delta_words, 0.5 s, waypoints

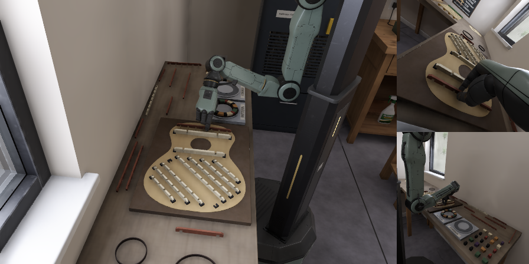R 82 824 1105, -4 100 -5, -24 -6 -97, 0, tips 19 46 149, 22 69 151, 8 54 76, -13 51 67. Base. Camera 865, 3 61 79, 100 -5 0

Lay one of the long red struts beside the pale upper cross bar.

R down 1 tipaway 0 open 7t500490500i499503499m500499509r500498508 B500500500
